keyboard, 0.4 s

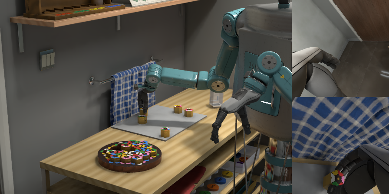R -8 721 2159, 0 100 2, -31 -2 95, 33, tips 15 23 124, 21 70 125, 4 71 125. L 246 509 1298, 0 100 0, 89 0 46, 96, tips 15 12 123, 21 -106 124, 4 -106 125. Base. Camera 767, 0 29 96, 100 0 0

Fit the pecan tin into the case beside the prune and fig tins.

R> a1 r48 s13 q2 x15 index 0 -1 0 middle 0 -1 0
